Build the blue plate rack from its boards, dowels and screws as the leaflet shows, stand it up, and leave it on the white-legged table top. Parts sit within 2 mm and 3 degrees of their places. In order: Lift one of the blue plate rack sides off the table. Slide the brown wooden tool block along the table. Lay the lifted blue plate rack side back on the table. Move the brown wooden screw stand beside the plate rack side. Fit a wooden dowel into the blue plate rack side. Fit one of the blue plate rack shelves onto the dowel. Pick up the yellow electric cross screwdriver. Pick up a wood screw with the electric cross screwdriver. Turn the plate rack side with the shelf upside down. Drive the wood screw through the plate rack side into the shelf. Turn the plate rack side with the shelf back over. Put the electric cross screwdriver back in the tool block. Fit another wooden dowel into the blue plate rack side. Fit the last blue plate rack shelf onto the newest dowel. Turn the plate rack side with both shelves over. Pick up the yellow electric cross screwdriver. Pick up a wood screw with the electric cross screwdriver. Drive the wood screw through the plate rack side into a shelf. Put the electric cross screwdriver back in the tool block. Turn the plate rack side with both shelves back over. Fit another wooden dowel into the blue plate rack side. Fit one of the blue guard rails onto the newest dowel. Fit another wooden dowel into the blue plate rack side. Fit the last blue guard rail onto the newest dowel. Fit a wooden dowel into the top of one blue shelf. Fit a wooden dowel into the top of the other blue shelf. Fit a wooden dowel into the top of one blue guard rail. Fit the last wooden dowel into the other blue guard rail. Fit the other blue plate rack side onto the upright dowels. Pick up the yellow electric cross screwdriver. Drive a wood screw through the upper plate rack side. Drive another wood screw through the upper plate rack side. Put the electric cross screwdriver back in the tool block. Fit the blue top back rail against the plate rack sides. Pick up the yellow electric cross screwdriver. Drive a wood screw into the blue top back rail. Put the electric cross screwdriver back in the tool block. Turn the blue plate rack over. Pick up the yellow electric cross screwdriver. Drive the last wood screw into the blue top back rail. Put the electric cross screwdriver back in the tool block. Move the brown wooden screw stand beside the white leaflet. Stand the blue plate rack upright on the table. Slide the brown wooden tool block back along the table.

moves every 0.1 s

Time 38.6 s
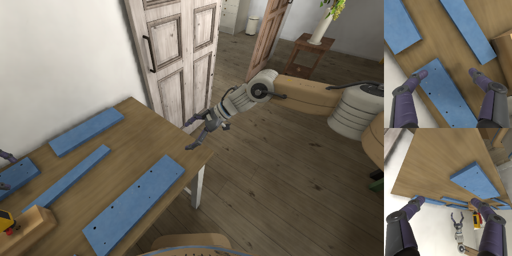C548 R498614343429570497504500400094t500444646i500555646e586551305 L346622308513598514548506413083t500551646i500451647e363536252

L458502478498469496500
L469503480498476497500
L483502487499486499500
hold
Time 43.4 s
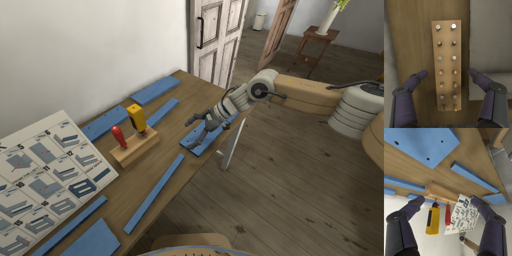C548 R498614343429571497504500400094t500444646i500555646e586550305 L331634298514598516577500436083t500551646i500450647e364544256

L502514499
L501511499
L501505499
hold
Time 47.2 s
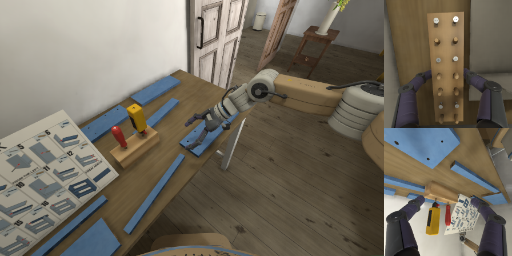C548 R498614343429570497504500400094t500444646i500555646e586551305 L331632298513598516577500436053t500534645i500465646e364543255

L503470498
L503481498
hold
hold
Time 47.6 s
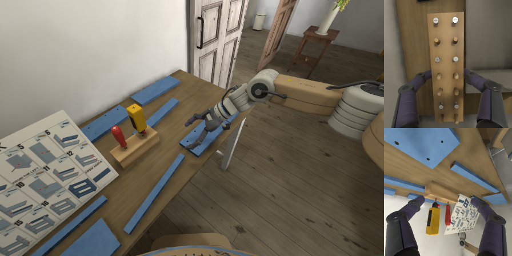C548 R498614343429570497504500400094t500444646i500555646e586551305 L331624298513598516577500436053t500534645i500465646e363539254

hold
hold
B501499500
B505495500
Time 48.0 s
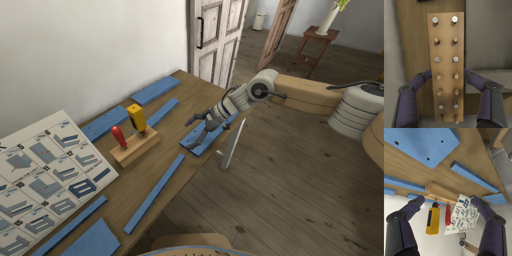C548 R498614343429571497504500400094t500444646i500555646e586551305 L331625298513598516577500436053t500534645i500465646e364539254

L503496499 B512490500
B518485500
B524479500
B528474500
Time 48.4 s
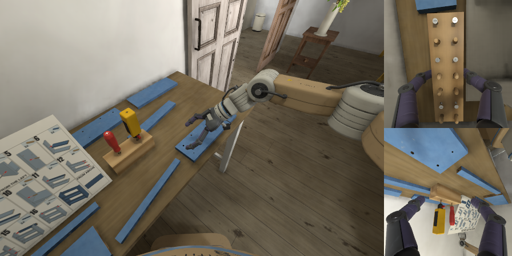C548 R499614343429571497504500400094t500444646i500555646e586551305 L332625299513598516577500436053t500534645i500465646e364539254

R501498498 B533470500
B537468500
B541464500
L502498499 B542462500
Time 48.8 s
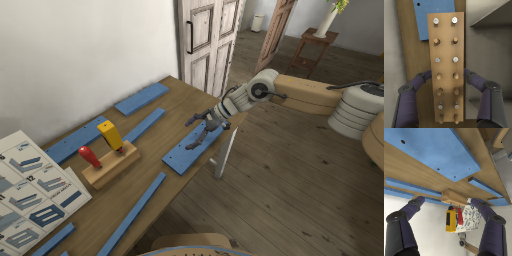C548 R498614343429570497504500400094t500444646i500555646e588551308 L331624299513598516577500436053t500534645i500465646e366539257

B544461500
B545460500
B544462500
B543462500
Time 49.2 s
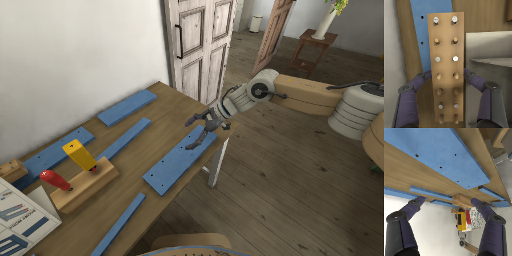C548 R498614343429570497504500400094t500444646i500555646e588551307 L331625298513598516577500436053t500534645i500465646e365539256

B540464500
B538466500
B533471500
B529475500
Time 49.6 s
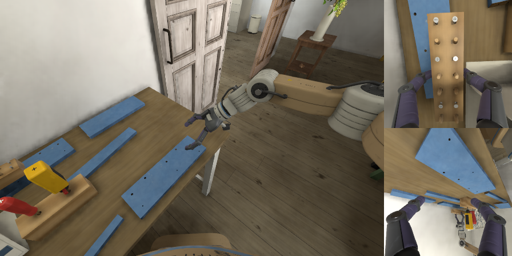C548 R498614342429570497504500400094t500444646i500555646e587550306 L331624298513598516577500436053t500534645i500465646e364539255

B523479500
B518484500
B511490500
B505495500
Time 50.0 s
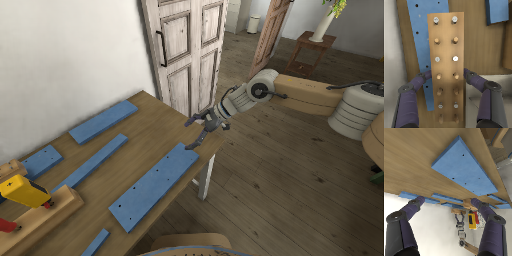C549 R497614342429570497504500400094t500444646i500555646e585550304 L331624298513598516577500436053t500534645i500465646e363539253

hold
hold
hold
hold
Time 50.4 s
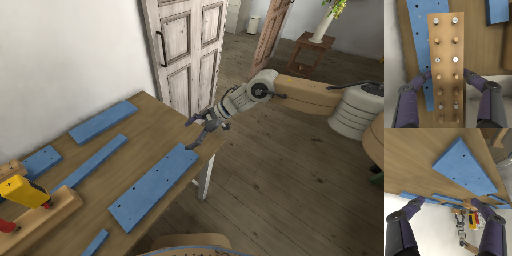C548 R498614343429571497504500400094t500444646i500555646e586551305 L331625298513598516577500436053t500534645i500465646e364539254

L519497504500505500500
L535497508500510501500
L548494512500514501500
R501498498 L556491514500517500500
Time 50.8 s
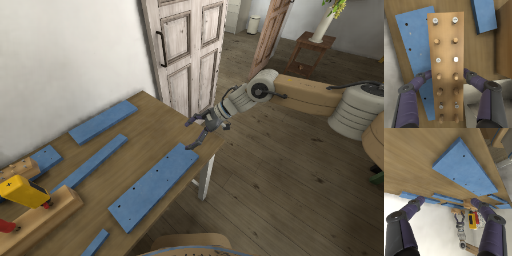C548 R498614343429570497504500400094t500444646i500555646e586551305 L344624302514598514568501426053t500534645i500465646e362538248

L559489516500518500500
L560489517500518500500
L559490516499518499500
Re497499501 L560492517500518498500e509493526
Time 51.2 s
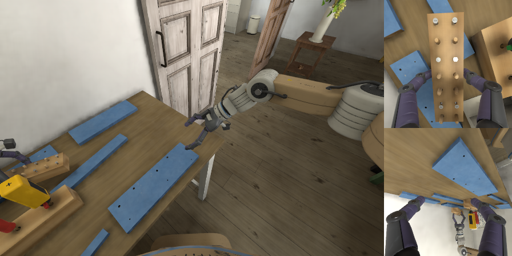C548 R498614343429570497504500400094t500444646i500555646e586550305 L369621309516598509546501411053t500534645i500465646e362537251

L560496517500518498500
L558501516500518499500
L558508516501517499500
L556514515501517498500
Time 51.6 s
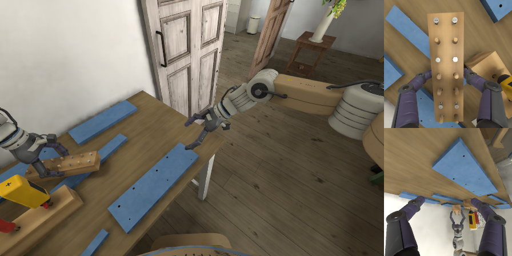C548 R498614342429571497504500400094t500444646i500555646e586550305 L394623317519598505521501402053t500534645i500465646e368536264

L547517512500514498500
L535516509501511499500
L519508504501506499500
L506501500
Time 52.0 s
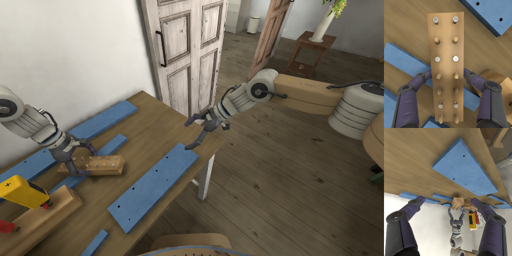C548 R497614342429570497504500400094t500444646i500555646e585550304 L409630321521598502504501400053t500534645i500465646e374540273

L501498499
hold
L501497499
hold
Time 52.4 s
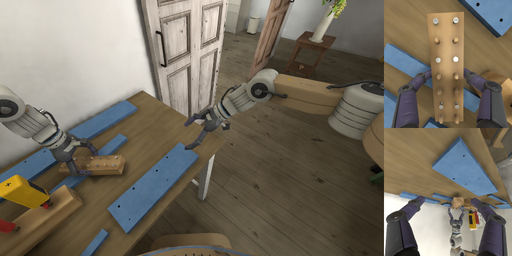C548 R498614342429570497504500400094t500444646i500555646e586550305 L409630321522598502504501400053t500534645i500465646e374540274

L500497499
L500497500
hold
hold
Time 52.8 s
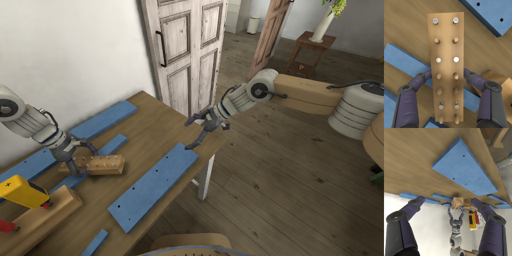C548 R498614342429570497504500400094t500444646i500555646e586550305 L409630321522598502504501400053t500534645i500465646e374540274

hold
R501497498 L501496499
R501494498e496498500 L501492499e502497502
R501489499e496493500 L501487499e502496502
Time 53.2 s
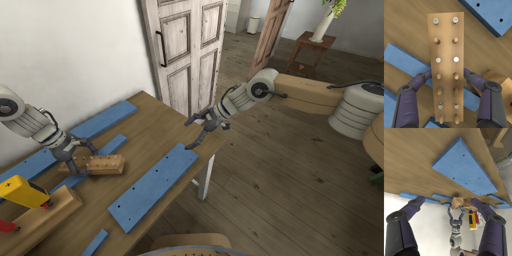C548 R497614342429570497504500400094t500444646i500555646e586550304 L409630321522598502504501400053t500534645i500465646e374539273

R501484499e496488500 L501483499e502494501
R501479498e496485500 L501478498e501492501
R501475498e497481500 L501474498e502488501
R502479498e496481500 L501477499e502487502
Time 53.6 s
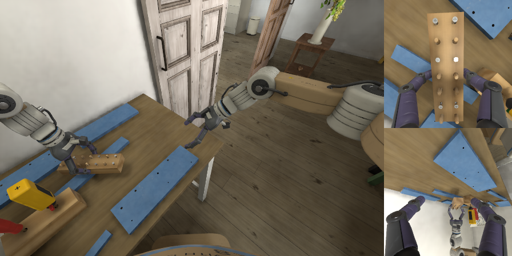C548 R497612343429570497504500400094t500444646i500555646e586550305 L409628322522598502504501400053t500534645i500465646e374543273

R502480498e496481500 L501478499e503486502
R501478498e495481500 L501477499e503484502
R501475499e496478500 L501475498e502482502
R501478498e496480500 L501477498e503484502
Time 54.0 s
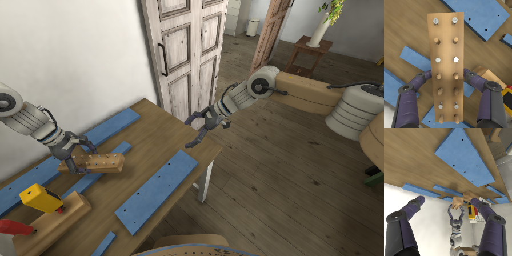C548 R498612343429570497504500400094t500444646i500555646e585551305 L409628322522598502504501400053t500534645i500465646e374545273

R501479498e496480500 L501478498e503484503
R501478498e496479500 L501476499e503483503
R501477498e496479500 L501475499e503482503
R501476499e496478500 L501475499e503481503
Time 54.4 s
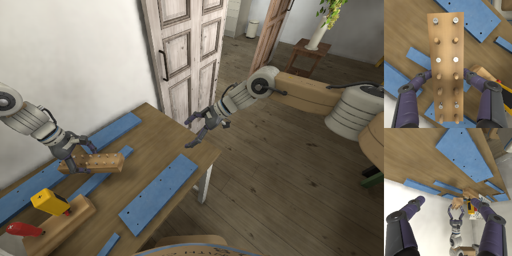C548 R497612343429570497504500400094t500444646i500555646e585552305 L409628322522598502504501400053t500534645i500465646e374547273

R501479498e496480500 L501478498e503483503
R501479498e496480500 L502477499e503483503
R501478498e496479500 L502476499e503482503
R502476499e496478501 L501474498e503481503
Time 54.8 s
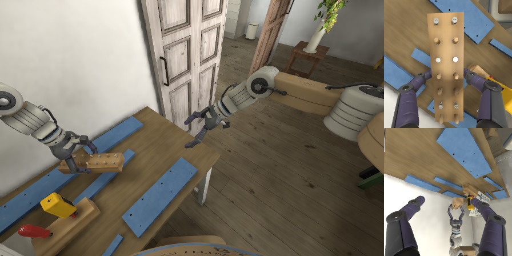C548 R497612343429570497504500400094t500444646i500555646e585551305 L409628322522598502504501400053t500534645i500465646e374547273

R502477498e496480501 L501476498e503483503
R501478498e496480500 L501478499e503483503
R501477498e496479501 L501476498e503482503
R501478498e496479501 L501476498e503483503
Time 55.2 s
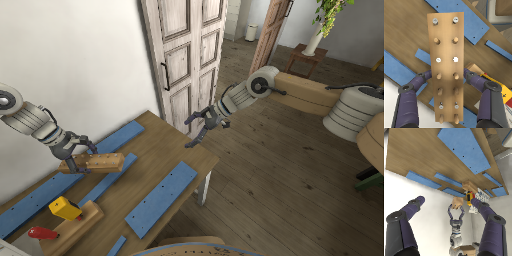C548 R497612343429570497504500400094t500444646i500555646e585552305 L409628322522598502504501400053t500534645i500465646e374550273

R502479498e496480501 L501478498e503484503
R502479498e496481500 L501478499e504485503
R501481498e495481500 L501479499e504485503
R501485498e494484500 L502484498e504487503
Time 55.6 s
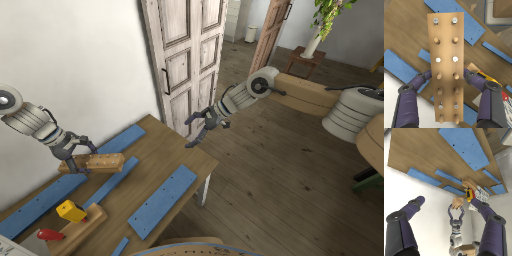C548 R498613343429570497504500400094t500444646i500555646e585552304 L409629322522598502504501400053t500534645i500465646e375551273

R501490498e495490500 L502488498
R502495498
hold
hold
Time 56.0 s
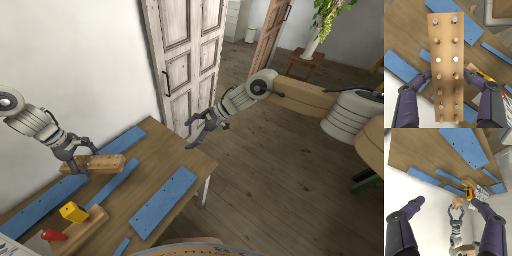C548 R498614343429571497504500400094t500444646i500555646e584554304 L409630322522598502504501400053t500534645i500465646e375553273

hold
B501499501
B501496508
L501497499 B503492523
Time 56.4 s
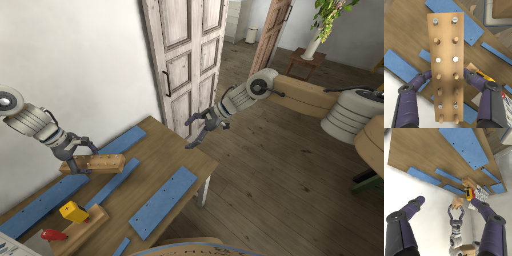C548 R498614343429571497504500400094t500444646i500555646e585554304 L409630322522598502504501400053t500534645i500465646e375553273

R502498498 B505486538
B507481551
B508477562
B509475568
